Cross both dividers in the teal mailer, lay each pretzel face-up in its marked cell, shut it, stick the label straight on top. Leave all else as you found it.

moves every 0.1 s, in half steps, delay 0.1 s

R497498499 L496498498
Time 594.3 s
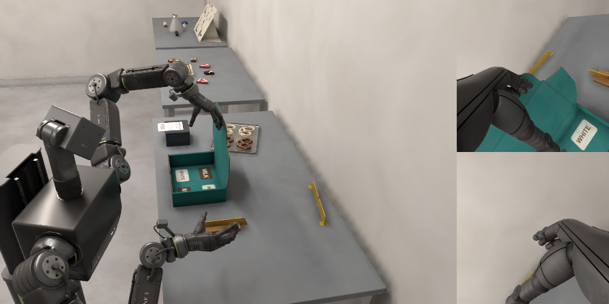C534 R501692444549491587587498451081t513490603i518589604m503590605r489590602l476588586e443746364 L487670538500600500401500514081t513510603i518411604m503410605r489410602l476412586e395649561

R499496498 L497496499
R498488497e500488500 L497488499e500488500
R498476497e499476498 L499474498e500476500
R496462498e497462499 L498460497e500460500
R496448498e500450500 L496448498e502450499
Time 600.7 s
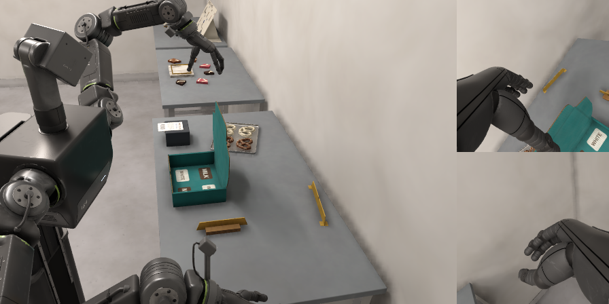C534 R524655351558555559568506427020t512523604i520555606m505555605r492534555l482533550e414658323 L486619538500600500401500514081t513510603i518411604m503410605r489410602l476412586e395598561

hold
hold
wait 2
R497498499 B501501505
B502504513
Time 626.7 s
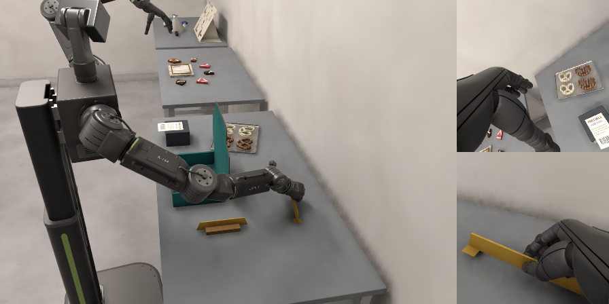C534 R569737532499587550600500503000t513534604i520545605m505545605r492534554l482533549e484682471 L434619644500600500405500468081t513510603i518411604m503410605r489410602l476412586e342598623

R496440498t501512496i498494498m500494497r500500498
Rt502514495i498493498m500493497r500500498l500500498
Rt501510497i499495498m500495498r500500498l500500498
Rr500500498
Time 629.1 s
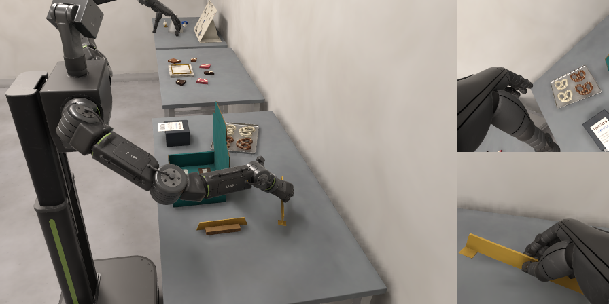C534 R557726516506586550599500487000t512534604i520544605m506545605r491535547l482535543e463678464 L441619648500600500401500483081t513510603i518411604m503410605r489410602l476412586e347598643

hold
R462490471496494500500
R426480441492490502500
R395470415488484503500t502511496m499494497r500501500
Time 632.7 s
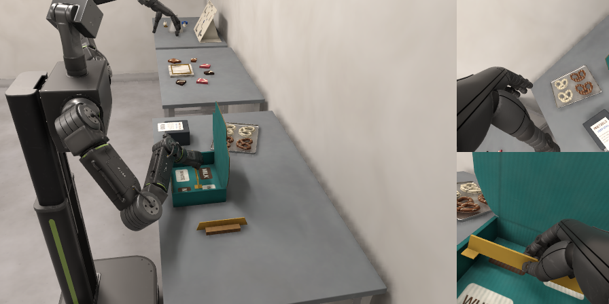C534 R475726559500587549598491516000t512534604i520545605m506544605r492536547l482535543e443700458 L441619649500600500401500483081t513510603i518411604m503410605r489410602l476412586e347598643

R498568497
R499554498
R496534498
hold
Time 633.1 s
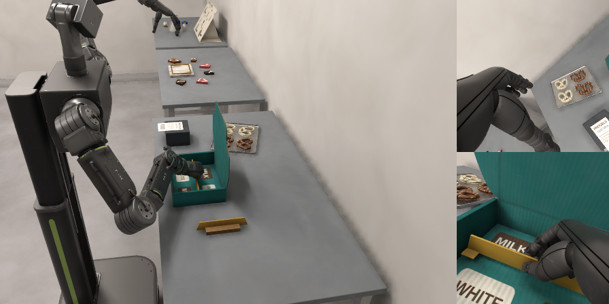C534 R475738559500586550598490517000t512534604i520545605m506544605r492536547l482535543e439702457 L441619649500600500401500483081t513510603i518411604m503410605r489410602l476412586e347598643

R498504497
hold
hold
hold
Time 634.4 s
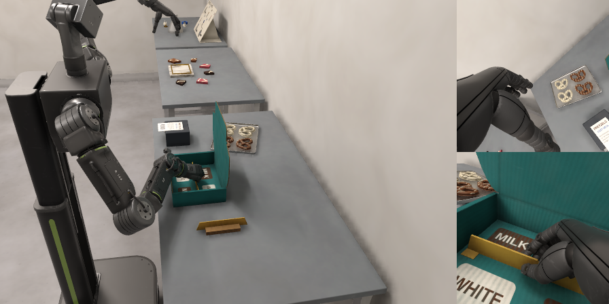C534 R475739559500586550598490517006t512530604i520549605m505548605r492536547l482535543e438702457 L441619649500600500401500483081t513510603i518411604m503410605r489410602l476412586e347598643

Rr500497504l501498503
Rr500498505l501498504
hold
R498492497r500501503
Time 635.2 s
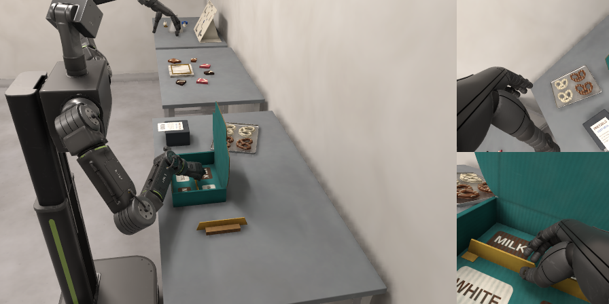C534 R475735558499587549598490519014t512526604i520553605m505553605r492533555l482533550e440701456 L441619649500600500401500483081t513510603i518411604m503410605r489410602l476412586e347598643

R520420396470436501500
R524430379468432500500
R530440373466434497500
R535452370464436491500
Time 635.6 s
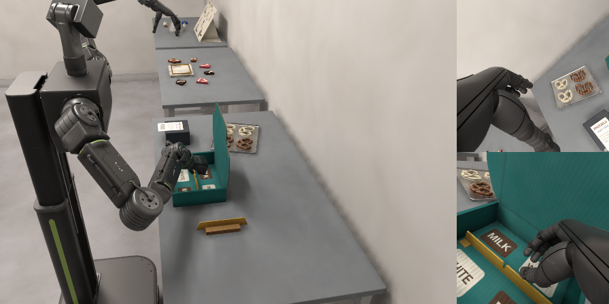C534 R478722543486593534587495548014t512526604i520553605m505553605r492534556l482533550e448681442 L441619648500600500401500483081t513510603i518411604m503410605r489410602l476412586e347598643

R543466371464436482500
R548480372466434474500
R555496380472434463500
R557508388477434458500
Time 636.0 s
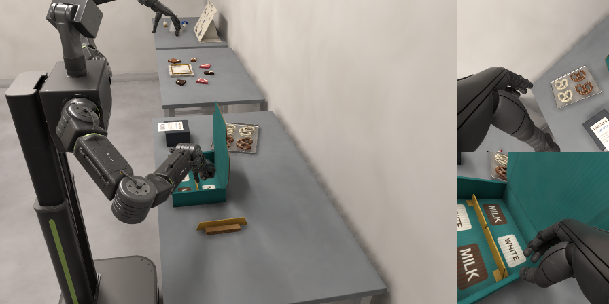C534 R484717522487599510565501576014t512526604i520553605m505553605r492534556l482533550e446664431 L441619648500600500401500483081t513510603i518411604m503410605r489410602l476412586e347598643

R561516399483434452500
R562522413487432450500
R562526424491430449500
R563530433492430451500
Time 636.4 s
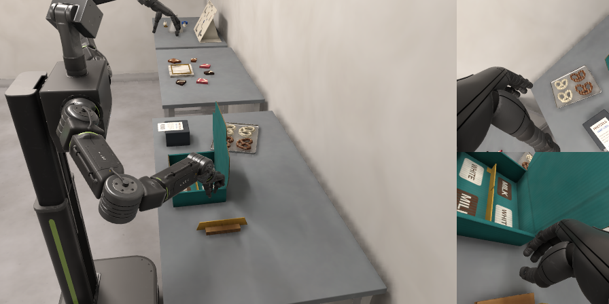C534 R495719505510599498533498594014t512526604i520553605m505553605r492534556l482533550e441659425 L441619648500600500401500483081t513510603i518411604m503410605r489410602l476412586e347598643

R565530441493428453500
R563530449495432456500
R545520467497450467500
R525512483
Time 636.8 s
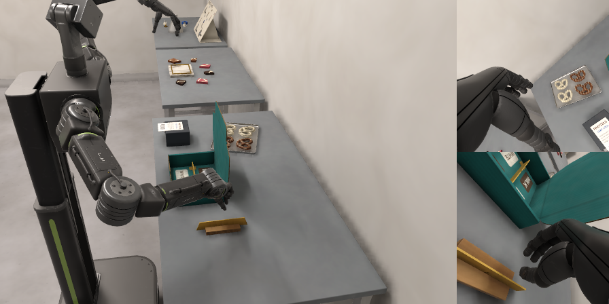C534 R506723495535594504494498600014t512526604i520553605m505553605r492534556l482533550e440661425 L441619648500600500401500483081t513510603i518411604m503410605r489410602l476412586e347598643

R508504493499488491500
hold
hold
R498498501
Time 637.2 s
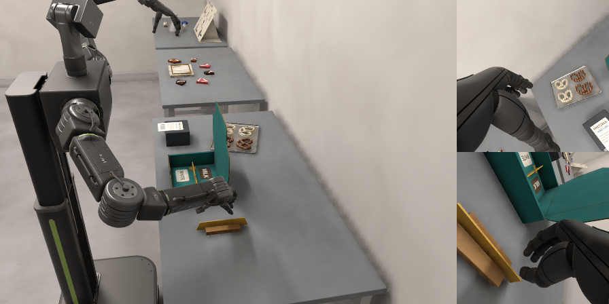C534 R510725493541591509481499598014t512526604i520553605m505553605r492534556l482533550e441663426 L441619648500600500401500483081t513510603i518411604m503410605r489410602l476412586e347598643

R498516501
R498548501e509514511
R497572499498500501500
R497578499
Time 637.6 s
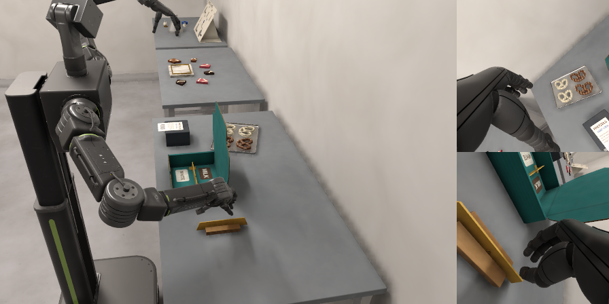C534 R510727493541591509481499598014t512526604i520553605m505553605r492534556l482533550e441664427 L441619648500600500401500483081t513510603i518411604m503410605r489410602l476412586e347598643

R497562499
R497536499
hold
hold
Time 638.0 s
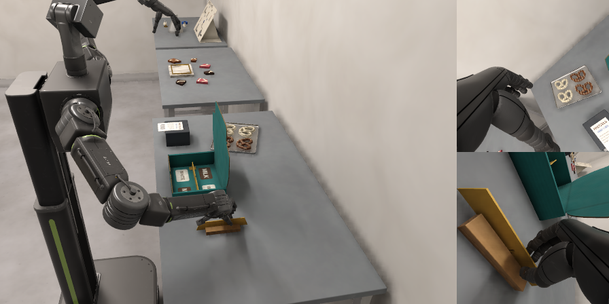C534 R510738493541591508481500598014t512526604i520553605m505553605r492534556l482533550e442668429 L441619648500600500401500483081t513510603i518411604m503410605r489410602l476412586e347598643

hold
hold
Rt500502500i500498500m500498500
Rt500504500i500496500m500496500
Rm500496500
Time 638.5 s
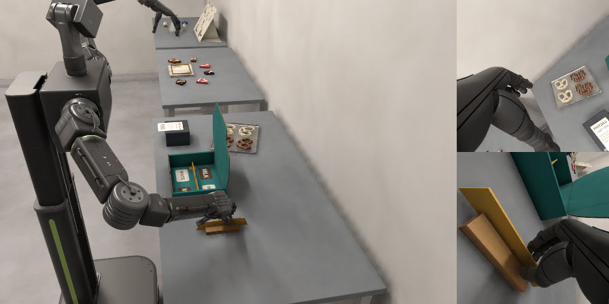C534 R509739493541591508481500598012t512527604i520552605m505552605r492534556l482533550e442668429 L441619648500600500401500483081t513510603i518411604m503410605r489410602l476412586e347598643

Rt500504500i500496500m500495500
Rt500504500i500496500m500495500
Ri500496500m500495500
Rt500504500i500495500m500495500
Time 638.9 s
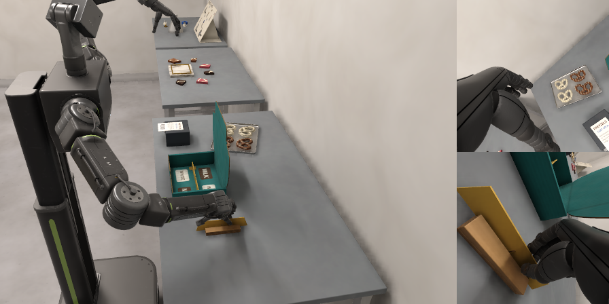C534 R509738493541591508481500598003t512531604i520547605m505546605r492534556l482533550e442668429 L441619648500600500401500483081t513510603i518411604m503410605r489410602l476412586e347598643

Rt500499500i500495500m500499500
Rt501505498i500498499m500497498r500500499
Rt501512496i499497498m499495497r500500498l500500498
R499498498t502518493i498496497m499493496r500500497l501500498
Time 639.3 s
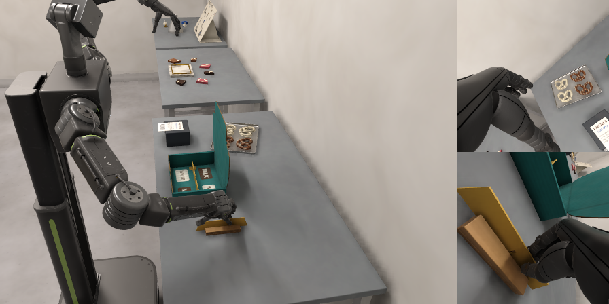C534 R509738493541591508481500598000t513532604i520544605m506544605r492534555l482533550e442668429 L441619648500600500401500483081t513510603i518411604m503410605r489410602l476412586e347598643

R499480498
R499454498t502513495i499496498r500500498l501501498
R500424500t501509496m500494497r500500498
R498408501r500500498l500500498
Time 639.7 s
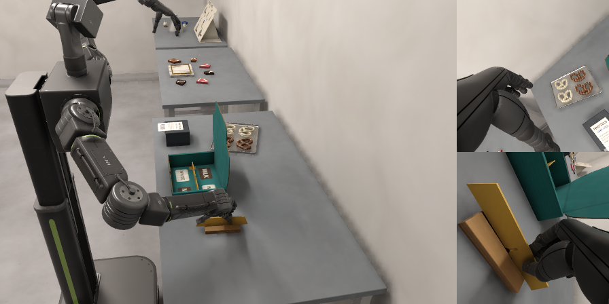C534 R510735493541591508481500598000t513534604i519545605m505544605r492534552l483533547e442667429 L441619648500600500401500483081t513510603i518411604m503410605r489410602l476412586e347598643

R497426499t501509497r500500498l500500498
R497456499t501512496m499494497r500500498
Rt500510497i499496499m499495498r500500498l500500498
Rr500500498
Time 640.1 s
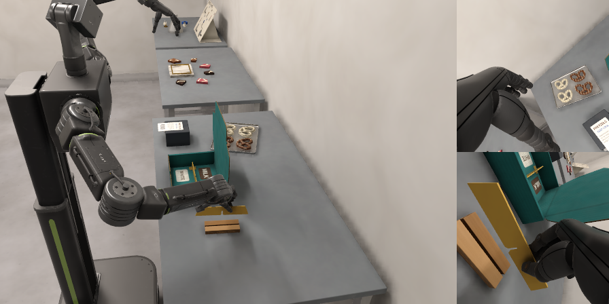C534 R509724493541591508481500598000t513534604i519545605m506544605r492534550l482533545e441662426 L441619648500600500401500483081t513510603i518411604m503410605r489410602l476412586e347598643

Rr500501498l500501498
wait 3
Rr499501499l500501499
R498500501
hold
hold
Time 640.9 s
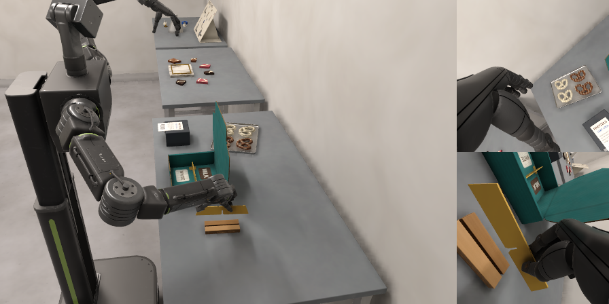C534 R510724493541591508481500598000t513534604i519545605m506544605r491535547l482535542e441662426 L441619648500600500401500483081t513510603i518411604m503410605r489410602l476412586e347598643

R457492514502496499500
R418484530503494498500
R389476551505492497500
R385470569505492497500t500511496i499495498m499494497r500501500
R396468588t500513495i499494498m499493496e497486495
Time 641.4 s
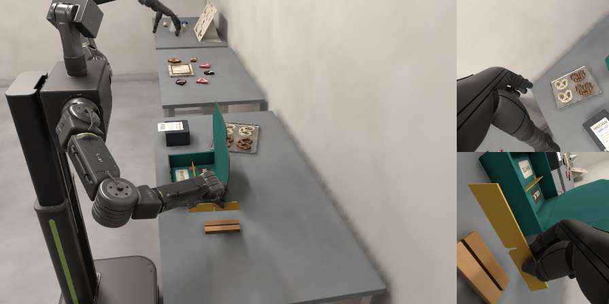C534 R500722497542590510479499598000t513534604i519545605m506544605r491535547l482535542e437660423 L441619648500600500401500483081t513510603i518411604m503410605r489410602l476412586e347598643

R412468603504494500500t501515494i499493497m499492496
R429470616504494500500
R441476625505494501500
R456484630505494501500t500513495i499495498m499493496
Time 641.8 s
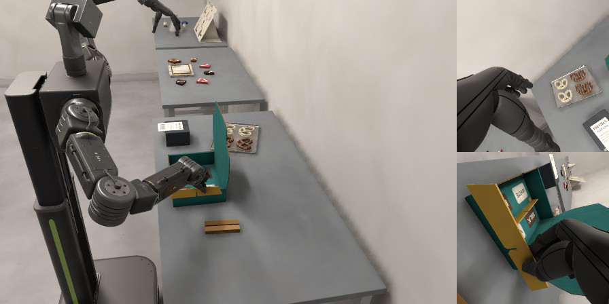C534 R485717512542590513475498597000t513534604i520544605m506544605r491536547l482535542e438659423 L441619648500600500401500483081t513510603i518411604m503410605r489410602l476412586e347598643

R468492635505494501500t500510496i499496499m499494497
R482502636505496501500
R496514636506496503500t500511496
R509526634506496503500t500513495i499494497
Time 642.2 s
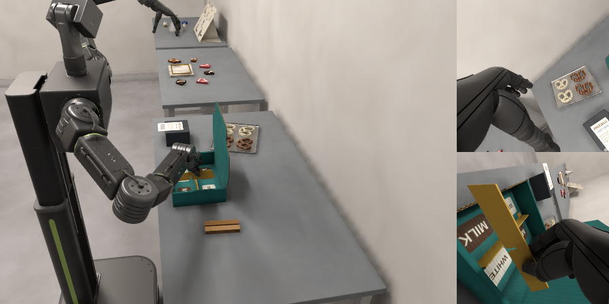C534 R479716534541590516472495596000t513533604i520545605m505544605r491536547l482535542e449667435 L441619648500600500401500483081t513510603i518411604m503410605r489410602l476412586e347598643

R515534625506496503500t501514494m499493496
R513528590t501515494i499494497m499492496
hold
hold
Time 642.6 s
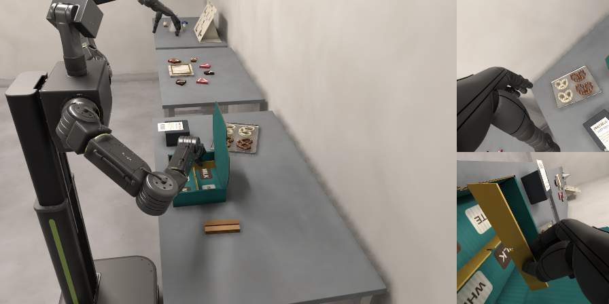C534 R481720554539590520471492595000t513534604i520544605m505544605r491536547l482535542e458676452 L441619649500600500401500483081t513510603i518411604m503410605r489410602l476412586e347598643

R500500500t500512495i498495498m500493496
Rt500510497i499496499m500494497
hold
hold
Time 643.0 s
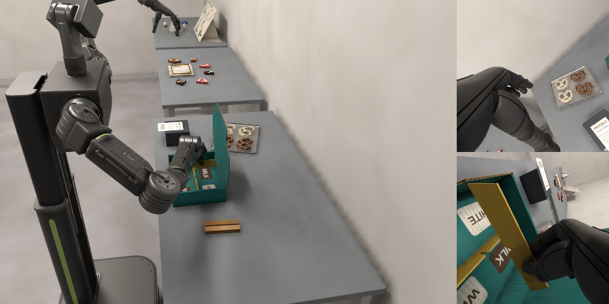C534 R482721557539590520470492595000t513534604i520545605m506544605r491536547l482535542e459677454 L441619648500600500401500483081t513510603i518411604m503410605r489410602l476412586e347598643

hold
R501500497
hold
hold
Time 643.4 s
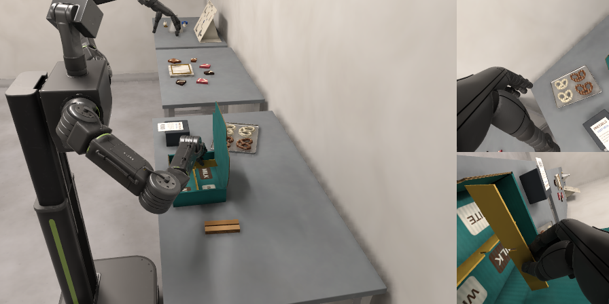C534 R482721557539590520470492595000t513533604i520545605m506544605r491536547l482535542e459677454 L441619649500600500401500483081t513510603i518411604m503410605r489410602l476412586e347598643

hold
hold
R499528498498502501500
R500554500497502502500
R499566498
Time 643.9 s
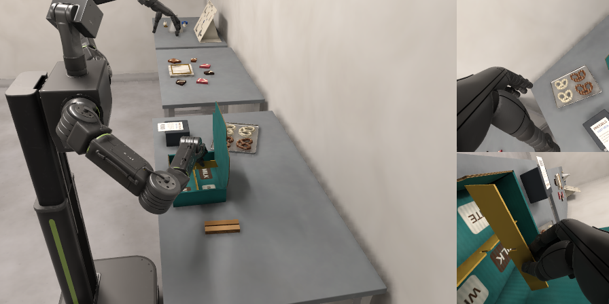C534 R482723557539590520471492595000t513533604i520545605m506544605r491536547l482535542e459677454 L441619649500600500401500483081t513510603i518411604m503410605r489410602l476412586e347598643

R499560498497502502500
R498550497
R497544499
R499542498
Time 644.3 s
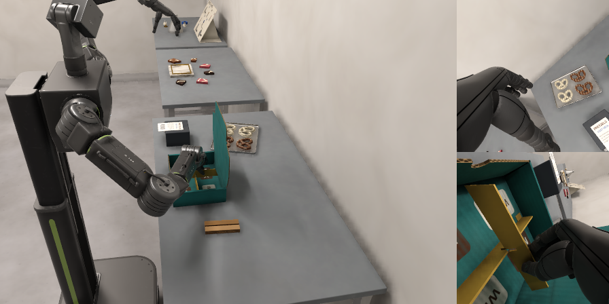C534 R482733557538591518472493596000t513533604i520545605m506544605r491536547l482535542e458681456 L441619649500600500401500483081t513510603i518411604m503410605r489410602l476412586e347598643

R497538499
R498528497
hold
hold
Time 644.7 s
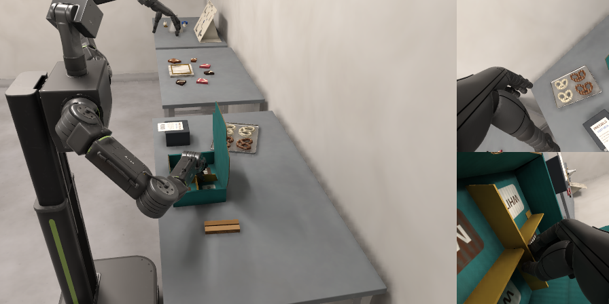C534 R482739557538591517472493596000t513533604i520545605m506544605r491536547l482535542e456684457 L441619649500600500401500483081t513510603i518411604m503410605r489410602l476412586e347598643

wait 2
Li499500500m500506500r500501500
Li498500500m500528495r500517501l501507503
Li496500500m501547477r501544490l503531505
Li496500500m502544463r502554465l506551489
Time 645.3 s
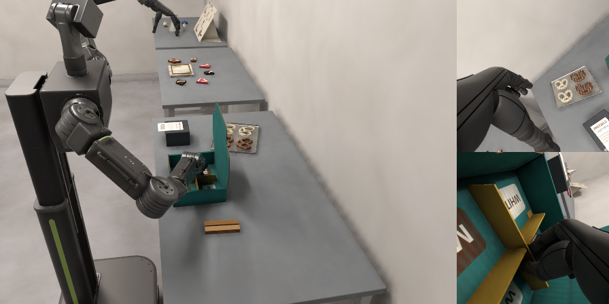C534 R482739557538591517472493596000t513533604i520545605m506544605r491536547l482535542e456684457 L441619649500600500401500483081t513510603i517411604m503419605r490414603l477413586e347598643

Lm502525466r502539456l505547465
Lm502508480r501514464l504525460
Lm500502493l501504474
Lm500501495l500500493
